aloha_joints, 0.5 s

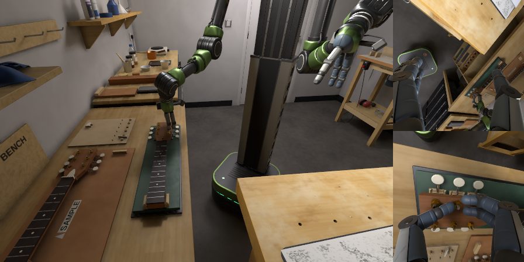R joints -2 23 60 -25 -102 -55, 580 -234 53, 8 12 -99, 56 81 15, 12, tips 0 -15 130, 12 14 130, -12 15 131. L joints 32 -4 141 40 -92 148, 440 324 348, 27 -9 -96, 91 -31 29, 126, tips 0 75 145, 12 -74 147, -12 -74 147. Torso joints 831. Base. Camera 1137 335 557, -67 -49 -56, -58 81 -2
[0.559, -0.064, 2.461, 0.706, -1.613, 2.591, 1.00, 0.000, 0.075, 0.145, 0.012, -0.074, 0.147, -0.012, -0.074, 0.147, -0.031, 0.408, 1.043, -0.440, -1.778, -0.952, 0.09, 0.000, -0.015, 0.130, 0.012, 0.014, 0.130, -0.012, 0.015, 0.131, 0.831, 0.000, 0.000, 0.000]

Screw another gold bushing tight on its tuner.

[0.558, -0.063, 2.460, 0.706, -1.612, 2.591, 1.00, 0.000, 0.075, 0.145, 0.012, -0.074, 0.147, -0.012, -0.074, 0.147, -0.015, 0.250, 1.274, -0.443, -1.167, -2.201, 0.09, 0.000, -0.015, 0.130, 0.012, 0.013, 0.130, -0.012, 0.015, 0.131, 0.831, 0.000, 0.000, 0.000]
